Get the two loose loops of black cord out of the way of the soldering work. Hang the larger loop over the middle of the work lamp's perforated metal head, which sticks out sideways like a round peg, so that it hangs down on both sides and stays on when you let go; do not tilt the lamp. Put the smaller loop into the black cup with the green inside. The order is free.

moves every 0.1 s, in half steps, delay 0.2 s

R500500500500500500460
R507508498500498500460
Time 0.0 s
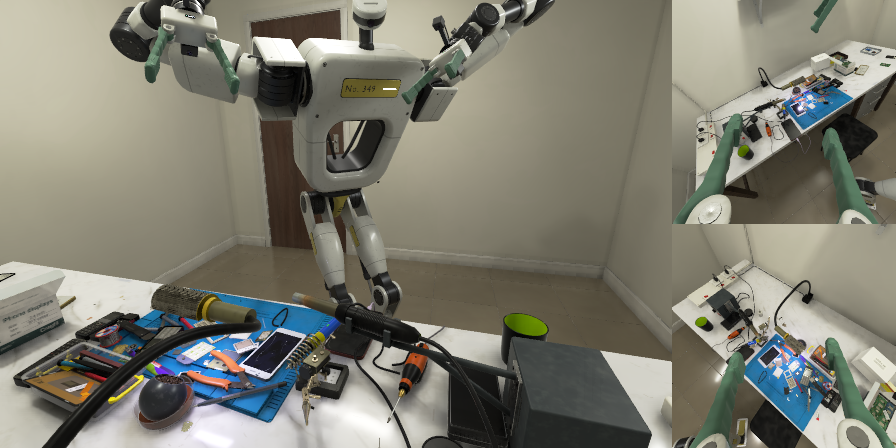C518 R441480415521573435411487456124e369438511 L559480473442550435445536576124e664413561

R519522494503496499460
R538542489505494498460
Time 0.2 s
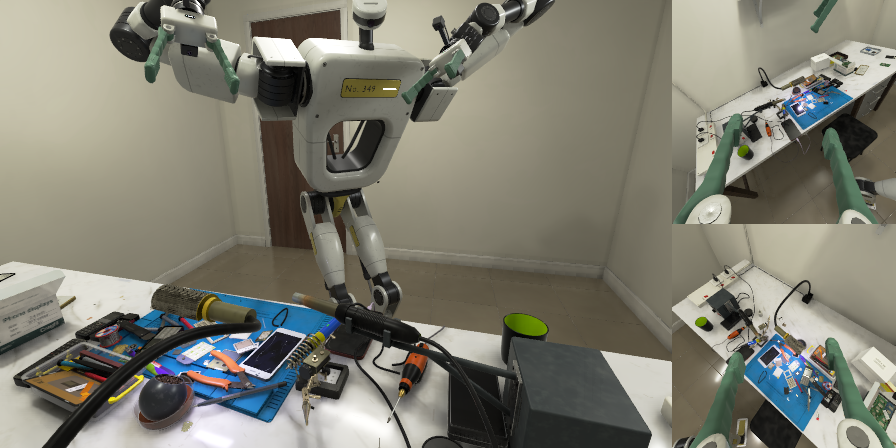C518 R441480415521573435411487456124e369438511 L559480473442550435445536576124e664413561

R556562482506490496460
R567576480507488494460
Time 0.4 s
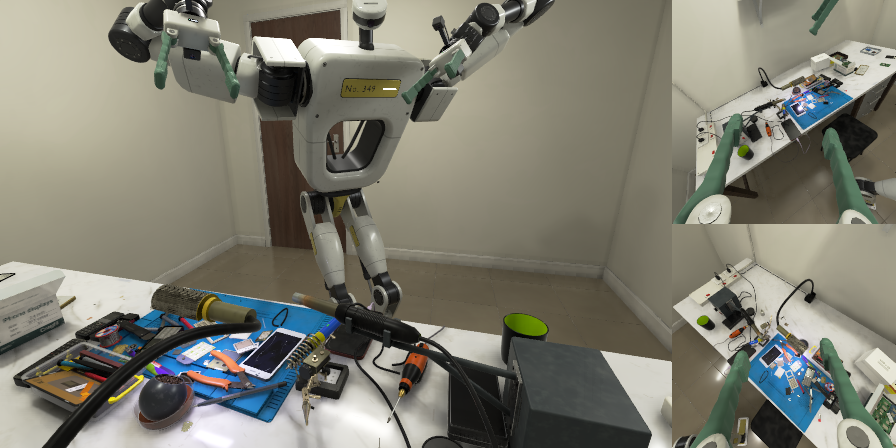C518 R443483414523574437412488454102e369438509 L559480473442550435445536576124e664413561

R572582480507486494460
R575582483508486495460
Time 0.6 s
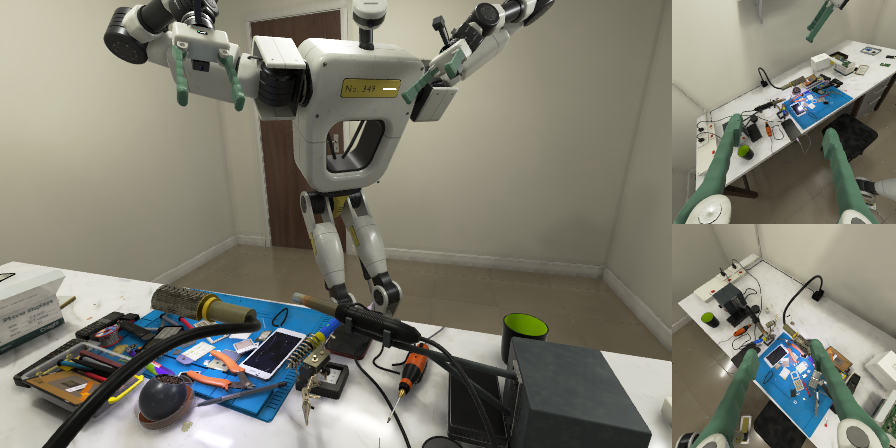C518 R452493412528575440414491449067e370442498 L559480473442550435445536576124e664412561

R576582486508486495470
R571574488506488496500
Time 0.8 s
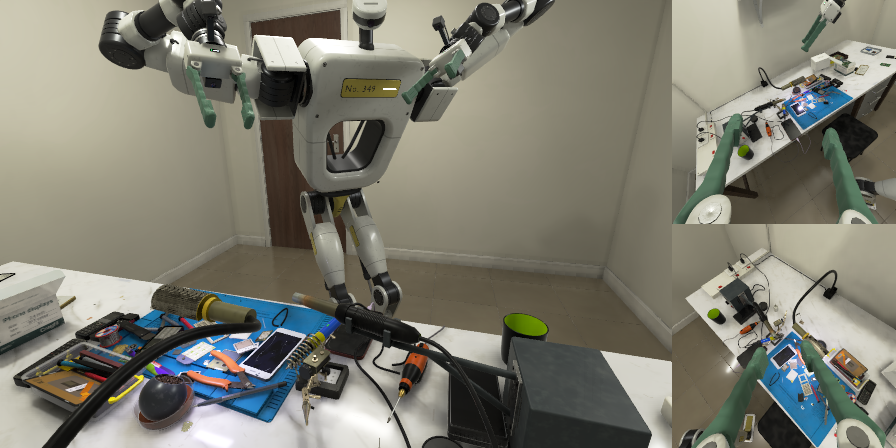C518 R458499410531576443416494446045e370445493 L559480473443550435445536576124e664412561

R561564491505490498500
R554558493504492500500e539620414
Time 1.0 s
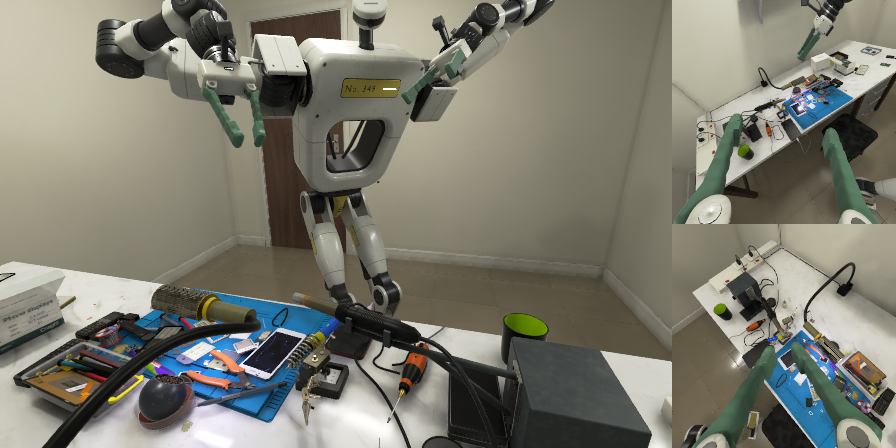C518 R466508409536577447419497441022e372452483 L559480473443550435445536576124e664412561

R560564493504490500500e550604425
R573572493504488500500e556582431
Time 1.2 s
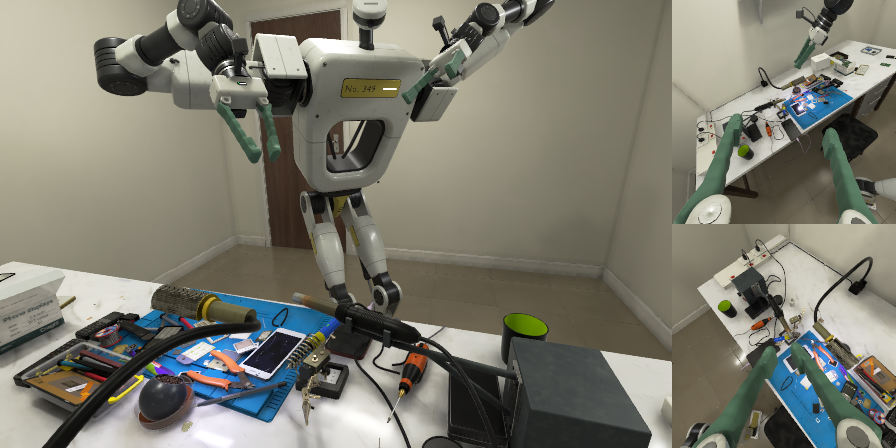C518 R473516408538578451422500438022e378470470 L559480473443550435445536576124e664413561

R579580495506486500500e554562441
R578580497506486502500e549542450
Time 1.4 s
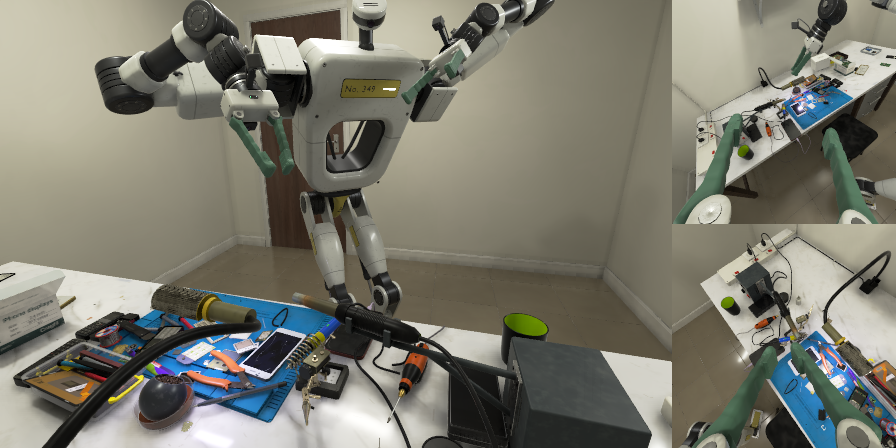C518 R481524407541579454425501434022e383479462 L559480473443550435445536576124e664413561

R577580499506486502500e552542453
R576580503506486502500e557546457
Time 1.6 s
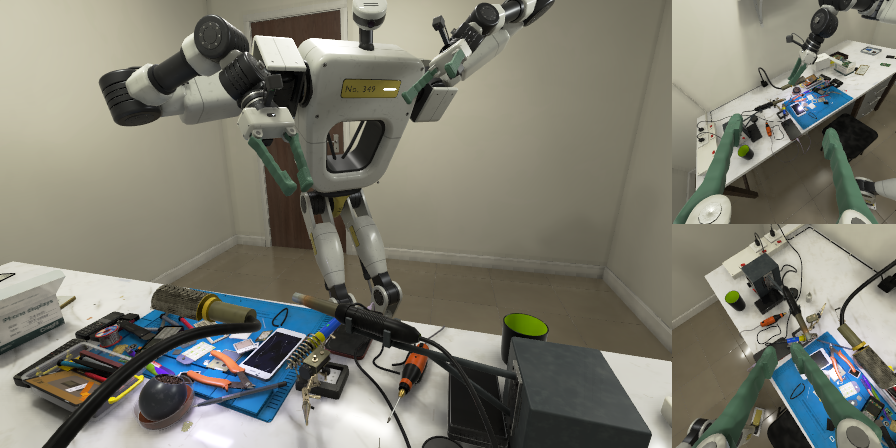C518 R487530406542580457427502431022e386482459 L559480473443550435445536576124e664413561

R577582505505486504500e556546459
R577582505503486503500
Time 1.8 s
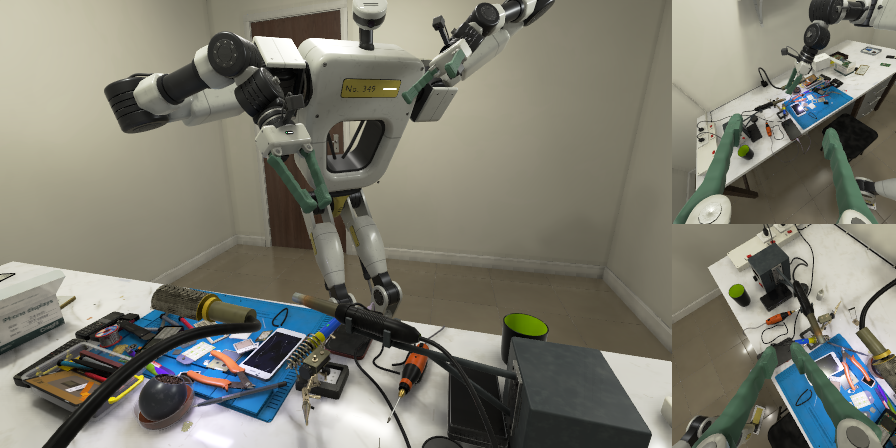C518 R496539406544581461431503428022e392487454 L559480473443550435445536576124e664412561

R577582505503486503500
R574582507502486505500
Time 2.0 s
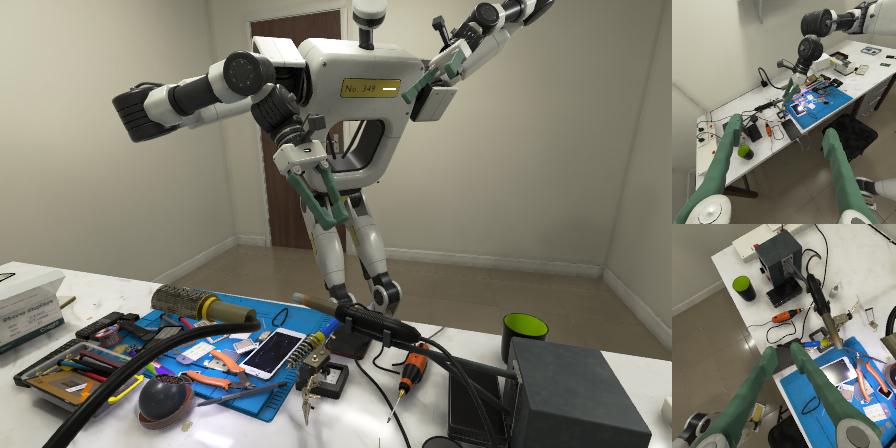C518 R504548407544583465435503424022e398492449 L559480473443550435445536576124e664412561

R574582508502484507500
R573584510502484507500
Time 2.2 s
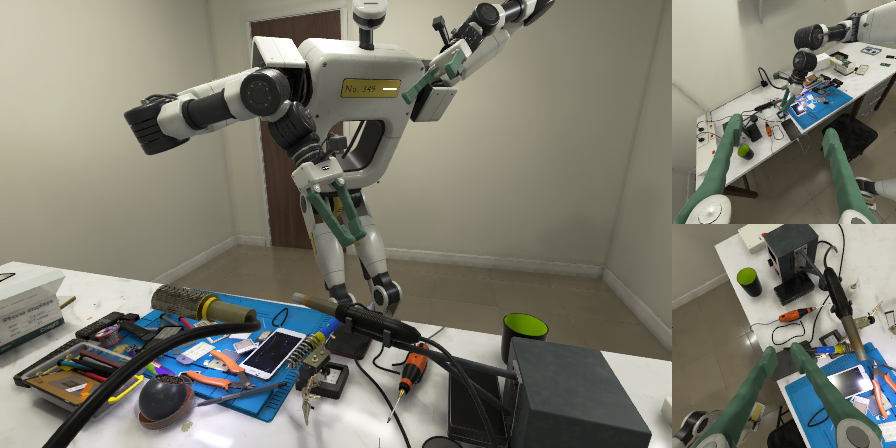C518 R513557407545584469439503421022e405498446 L559480473443550435445536576124e664412561

R569586509500486506500
R564586505500486506500
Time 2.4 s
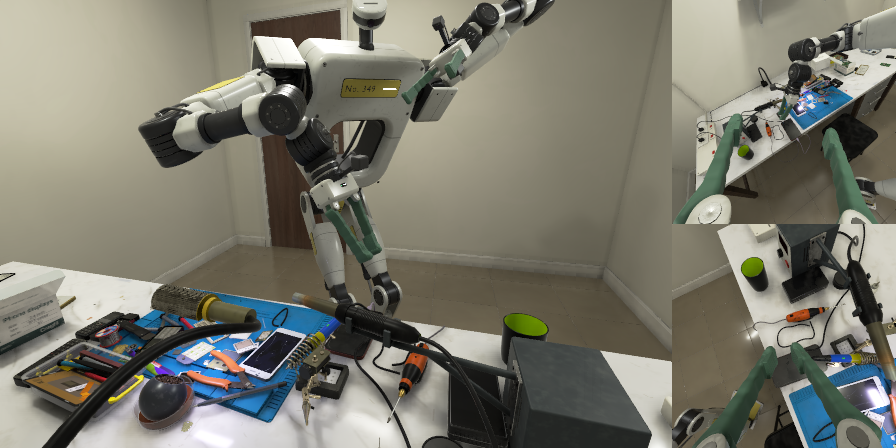C518 R522568408544586473445502416022e417508442 L559480473443550435445536576124e664412561

R554588499502488507500
R541586492504492508500
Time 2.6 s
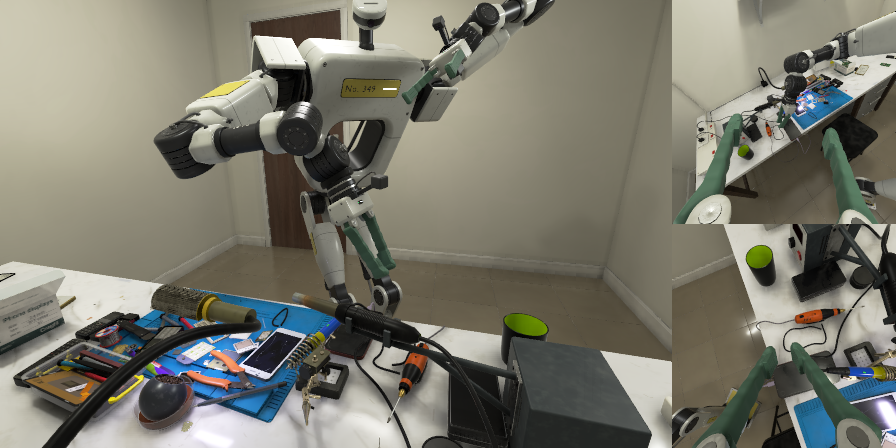C518 R528576409543587475449501414022e421510442 L559480473443550435445536576124e664412561

R526584486504496508500
R515580482502500507500
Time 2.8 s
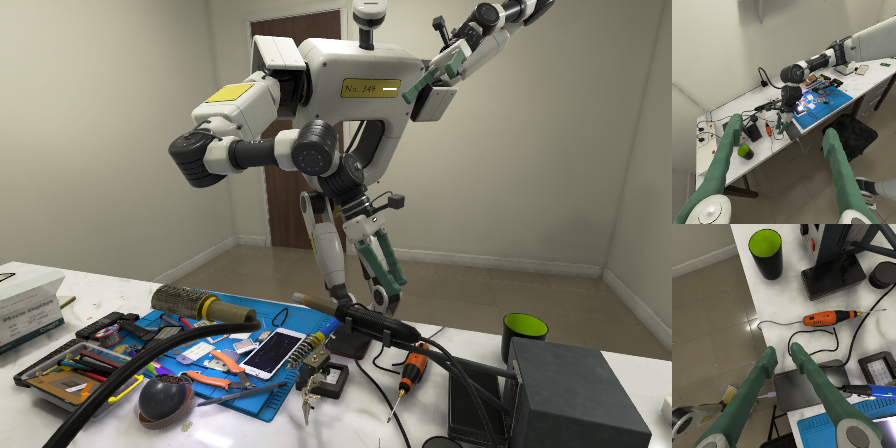C518 R534587408541589479453501412022e431517441 L559480473443550435445536576124e664412561

R506568485500500506500
R501550492
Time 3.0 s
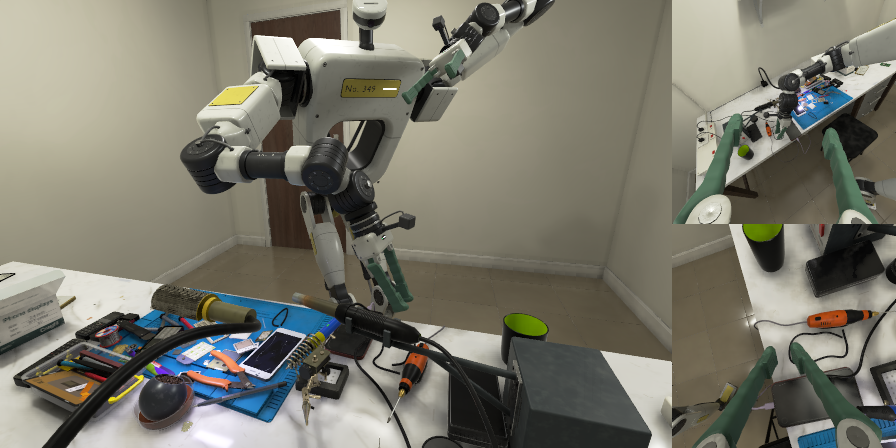C518 R536596407539590480454501411022e435521442 L559480473443550435445536576124e664412561

R500528496500502500500
hold
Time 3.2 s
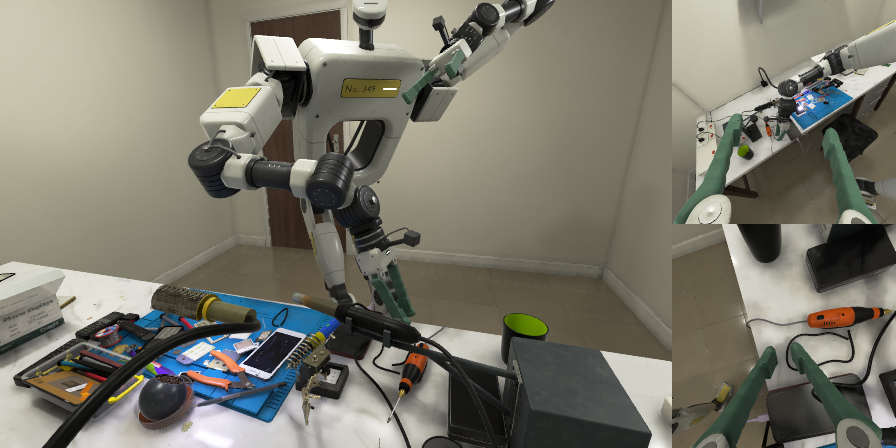C518 R537601406537591480454500411022e437522442 L559480473443550435445536576124e664412561

R500500500
hold
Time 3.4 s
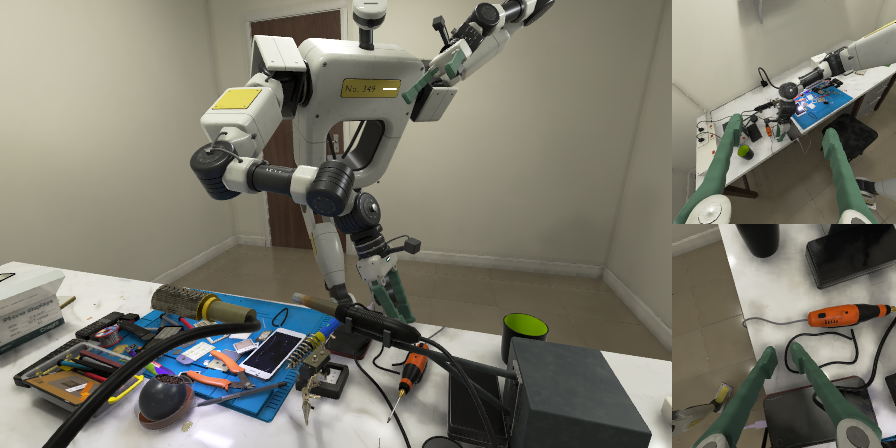C518 R537603405537591480453500412022e437523443 L559480473442550435445536576124e664413561

hold
R498502499
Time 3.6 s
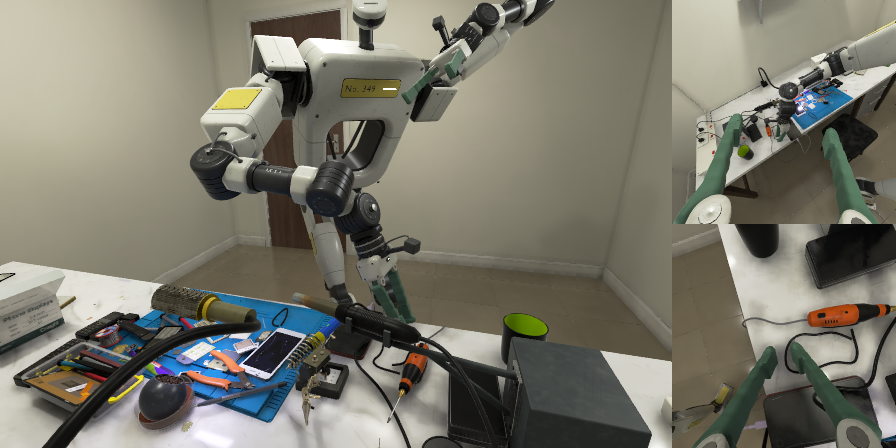C518 R537603405537591480453500412022e437523443 L559480473442550435445536576124e664413561

R498508499
R496512500
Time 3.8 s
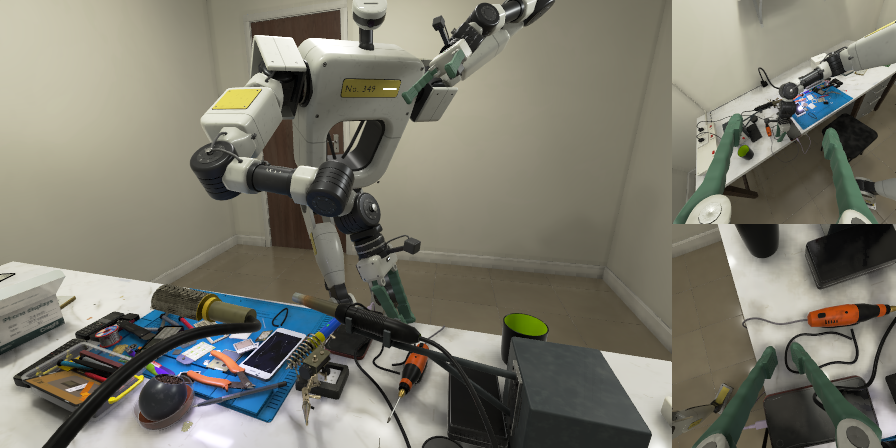C518 R537603405537591480453500412022e437523443 L559480473442550435445536576124e664413561

R496512500
R496512499
